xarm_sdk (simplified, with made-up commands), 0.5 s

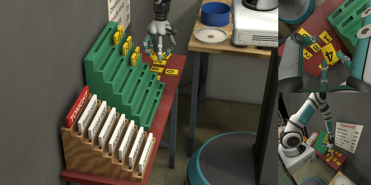R 470 -19 138, 3 18 -98, 99 -15 0, 68, tips 0 -41 147, 111 -36 131, 26 33 147, -27 34 147, -110 -36 132. Base. Camera 287 1773 1191, 12 -81 -58, -99 -14 -1
arm.set_servo_cartesian([469.9, -18.6, 138.2, 180.0, -10.5, 81.1])
arm.set_gripper_position(366)
arm.move_thumb(0.0, -40.7, 146.6)
arm.move_index(110.8, -36.0, 130.9)
arm.move_middle(26.1, 33.5, 146.8)
arm.move_ring(-26.7, 33.8, 147.5)
arm.move_little(-110.2, -35.9, 131.7)
base.move(0.0, 0.0, 0.0)

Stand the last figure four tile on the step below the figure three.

arm.set_servo_cartesian([466.4, 83.2, 173.7, 167.2, -6.1, 82.9])
arm.set_gripper_position(286)
arm.move_thumb(0.0, -41.0, 146.7)
arm.move_index(112.4, -36.2, 129.2)
arm.move_middle(21.1, 33.6, 146.9)
arm.move_ring(-20.3, 32.2, 146.0)
arm.move_little(-112.6, -36.8, 129.2)
base.move(0.0, -0.1, 0.0)
